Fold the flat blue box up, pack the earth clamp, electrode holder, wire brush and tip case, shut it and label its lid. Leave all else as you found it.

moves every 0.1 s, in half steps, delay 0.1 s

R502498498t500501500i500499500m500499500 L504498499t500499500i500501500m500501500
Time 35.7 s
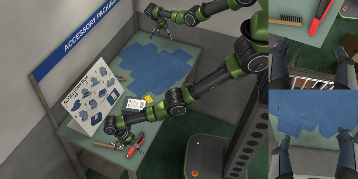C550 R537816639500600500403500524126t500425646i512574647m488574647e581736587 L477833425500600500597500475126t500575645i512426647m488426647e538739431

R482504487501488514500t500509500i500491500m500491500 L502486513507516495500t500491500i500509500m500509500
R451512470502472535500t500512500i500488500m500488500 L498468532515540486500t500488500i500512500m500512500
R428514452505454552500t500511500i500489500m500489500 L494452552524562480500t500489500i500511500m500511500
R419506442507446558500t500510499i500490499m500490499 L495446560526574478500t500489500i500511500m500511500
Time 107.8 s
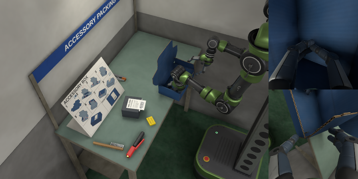C550 R587839579432573510439437548081t500451645i512550646m488548647e693797550 L549857550468584544568553449000t500499643i512495648m488492645e614797472

R473528479535488464500
R478534490526500456500i500497500
R488526500521496465500
R499516506518478481500
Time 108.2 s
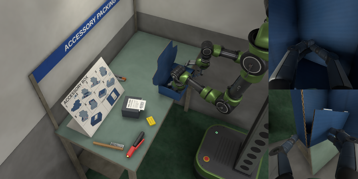C550 R584843576447582521425443533081t500451645i512549646m488548646e684798555 L549857550468584544568553449000t500499643i512495648m488492645e614797472

R510512514527448495500i500498501
R514512521540422505500i500498501
R512514525552410514500i500497501
R503512527555408520500
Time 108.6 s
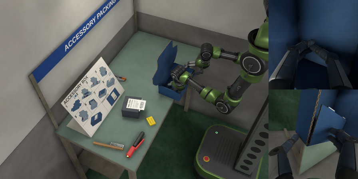C550 R585844579438577517421439491082t500450645i512551647m488548646e690798555 L549857550468584544568553449000t500499643i512495648m488492645e614797472

R493512527543410520500i500494500
R485508528528412515500
R480504529513418505500i500494500
R479502527507426495500i500494500
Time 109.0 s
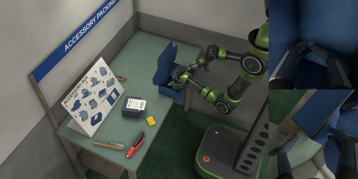C550 R582845583427568495446438444082t500450645i512549647m488548646e696796551 L549857550468584544568553449000t500499643i512495648m488492645e614797472

R484502519503450493500
hold
R497502504500492498500
hold
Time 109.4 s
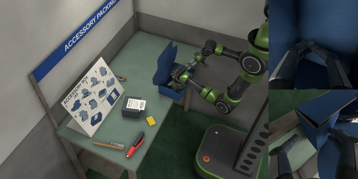C550 R580845585431570480458440432080t500450645i512547646m488548646e691797551 L549857550468584544568553449000t500499643i512495648m488492645e614797472

hold
hold
Rt500521500
Rt500518503
Rt500517502
